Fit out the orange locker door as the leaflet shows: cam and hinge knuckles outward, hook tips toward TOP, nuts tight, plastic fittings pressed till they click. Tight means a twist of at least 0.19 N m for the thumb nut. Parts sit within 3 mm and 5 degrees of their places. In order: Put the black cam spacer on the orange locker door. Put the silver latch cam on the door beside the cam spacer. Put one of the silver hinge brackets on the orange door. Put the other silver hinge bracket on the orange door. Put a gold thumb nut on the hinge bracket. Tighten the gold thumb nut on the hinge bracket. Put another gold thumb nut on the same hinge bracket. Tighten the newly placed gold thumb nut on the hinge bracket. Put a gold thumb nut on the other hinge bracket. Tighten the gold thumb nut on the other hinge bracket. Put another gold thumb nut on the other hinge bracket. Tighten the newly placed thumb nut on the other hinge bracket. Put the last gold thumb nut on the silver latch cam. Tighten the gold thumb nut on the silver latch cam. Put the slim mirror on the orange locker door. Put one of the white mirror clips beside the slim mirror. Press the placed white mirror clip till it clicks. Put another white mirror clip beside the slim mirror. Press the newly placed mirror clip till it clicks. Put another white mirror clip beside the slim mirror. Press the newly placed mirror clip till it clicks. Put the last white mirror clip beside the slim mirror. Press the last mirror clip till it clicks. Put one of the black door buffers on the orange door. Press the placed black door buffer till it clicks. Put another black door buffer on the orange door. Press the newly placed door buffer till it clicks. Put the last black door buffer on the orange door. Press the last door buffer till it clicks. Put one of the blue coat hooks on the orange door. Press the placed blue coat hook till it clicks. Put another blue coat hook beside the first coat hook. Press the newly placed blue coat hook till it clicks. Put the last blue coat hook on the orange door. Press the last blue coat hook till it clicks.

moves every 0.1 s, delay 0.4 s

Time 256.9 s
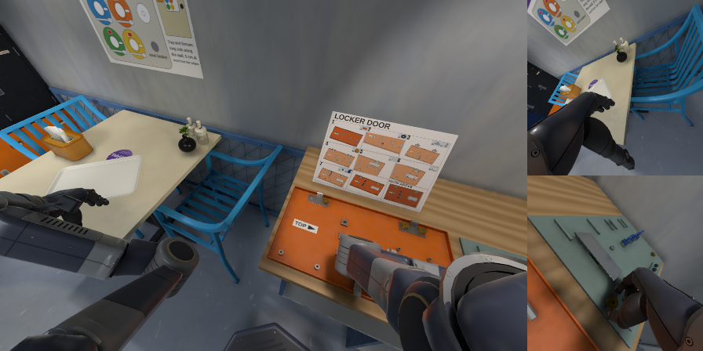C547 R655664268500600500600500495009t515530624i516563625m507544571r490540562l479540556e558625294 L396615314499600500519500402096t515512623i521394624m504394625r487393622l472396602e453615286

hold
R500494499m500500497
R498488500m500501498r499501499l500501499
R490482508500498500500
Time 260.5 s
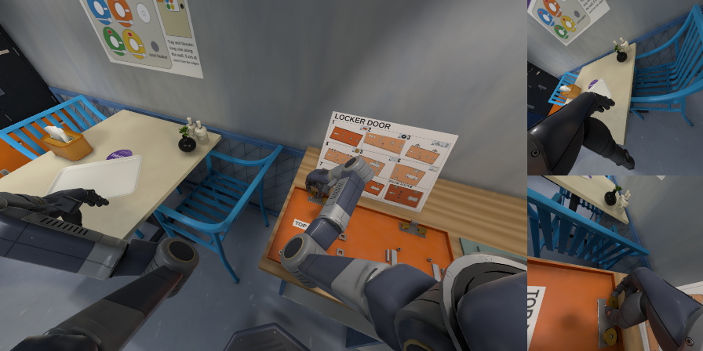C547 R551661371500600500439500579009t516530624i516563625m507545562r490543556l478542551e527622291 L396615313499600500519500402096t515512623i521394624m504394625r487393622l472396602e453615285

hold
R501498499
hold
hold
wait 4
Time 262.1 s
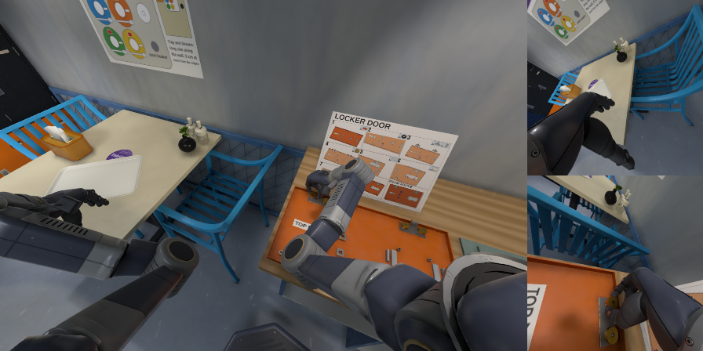C547 R552662371500600500439500579009t516530624i516563625m507545562r490543556l478542551e527622291 L396615313499600500519500402096t515512623i521394624m504394625r487393622l472396602e453615285

hold
R500501499
R500503499
R500503499
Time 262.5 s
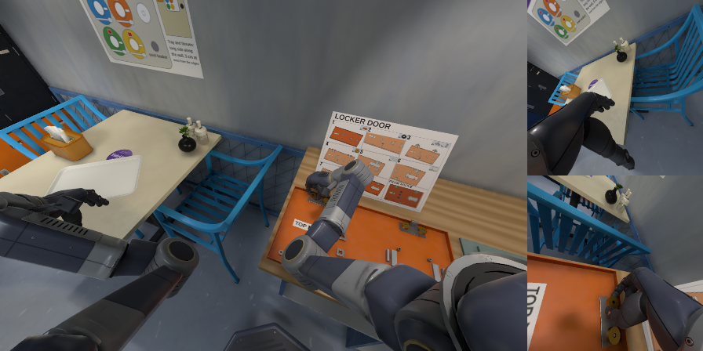C547 R552663371500600500439500579009t516530624i516563625m507545562r490543556l478542551e527623290 L396615313499600500519500402096t515512623i521394624m504394625r487393622l472396602e453615285

R500502499500503500500
R500500499500523500500e485503486
R500500499500544500500
R500500499500552500500e470502470
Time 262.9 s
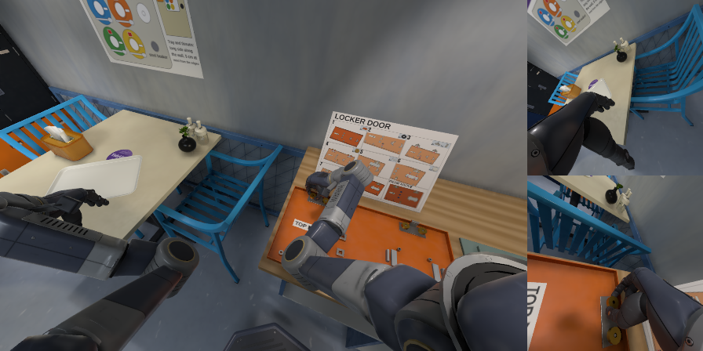C547 R552664371500600500439500579009t515530624i516563625m507545562r490543556l478542551e527623290 L396615313499600500519500402096t515512623i521394624m504394625r487393622l472396602e453615285

R501500500500552500500
R501500500500549499500
R501500500500545499500e471480497
R501500500500535500500t503513496
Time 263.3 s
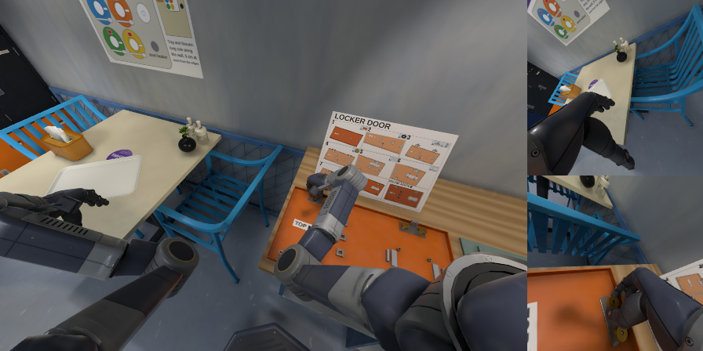C547 R551664371500600500480500598009t514531624i516564625m507545562r490543556l478542551e518624281 L396615313499600500519500402096t515512623i521394624m504394625r487393622l472396602e453615285

R501499499500518500500
hold
hold
hold
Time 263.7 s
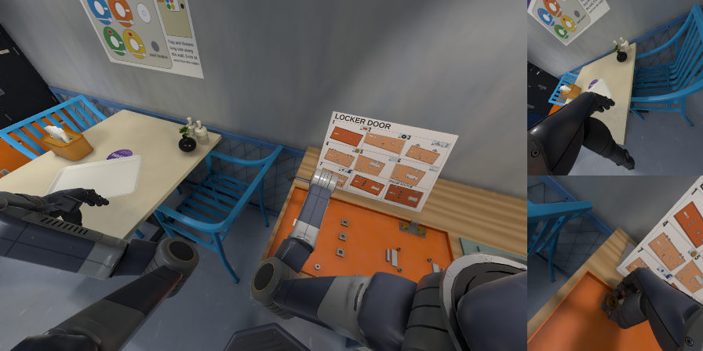C547 R552665371500600500548500588009t514531624i516563625m507545562r490543556l478542551e507618278 L396615313499600500519500402096t515512623i521394624m504394625r487393622l472396602e453615285

R501500499t502507498i501493498
Rt500501500i500499500
Rt500499500i500501500
Rt500498500i500503500
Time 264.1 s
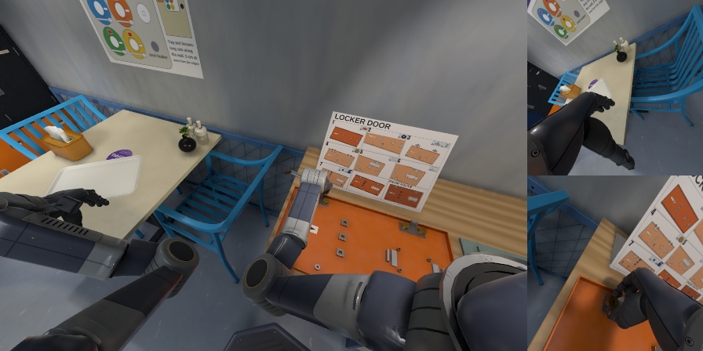C547 R552665371500600500556500583009t515531624i516563625m507545562r490543556l478542551e506617278 L396615313499600500519500402096t515512623i521394624m504394625r487393622l472396602e453615285

Rt500498500
hold
R500498499
R500495499
R501491500
R502487499t500499500m500499502r500499502l500499501
R502488498m500499506r500500504l500498504
Rt500499500i499501500r500499504l501497504
